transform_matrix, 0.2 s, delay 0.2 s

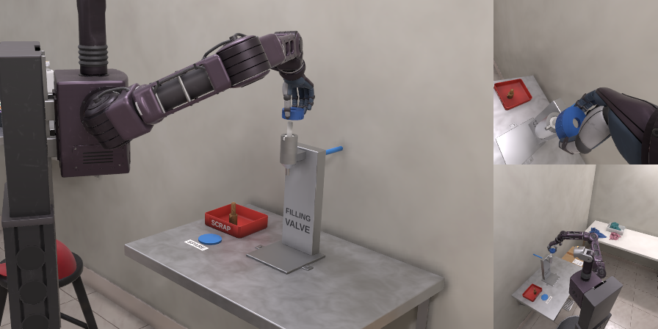R 534 -12 411, 0 0 -100, 67 75 -1, 48, tips 13 9 104, 18 69 105, 4 70 105, -10 64 102, -23 65 92. Base. Camera -78 -1536 775, 30 91 -29, 95 -30 3
matrix: -0.747 0.665 -0.004 0.534 0.665 0.747 -0.005 -0.012 0.000 -0.006 -1.000 0.411; gripper: 0.048; thumb: 0.013 0.009 0.104; index: 0.018 0.069 0.105; middle: 0.004 0.070 0.105; ring: -0.010 0.064 0.102; little: -0.023 0.065 0.092
base: 0.000 0.000 0.000

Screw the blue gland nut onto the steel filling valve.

matrix: -0.764 0.645 0.000 0.538 0.645 0.764 0.003 0.007 0.002 0.003 -1.000 0.410; gripper: 0.033; thumb: 0.014 0.030 0.101; index: 0.017 0.059 0.104; middle: 0.004 0.062 0.104; ring: -0.010 0.061 0.101; little: -0.023 0.066 0.092
